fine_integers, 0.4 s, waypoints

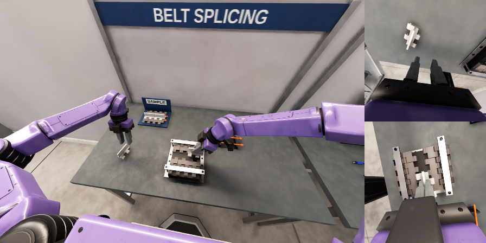R 437 -11 974, 0 46 -89, 100 1 0, 5. L 423 342 983, -31 -3 -95, 5 -100 1, 30. Base. Camera 129 11 1495, 67 10 -73, 15 -99 0
43659,-1050,97433,-19432,-19617,-4835,509,42348,34206,98272,30823,771,-4839,3000,0,0,0

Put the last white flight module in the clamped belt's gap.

43274,-527,96244,-19368,-19625,-4734,0,41113,37350,96405,31029,-1490,580,3300,-4,1,2
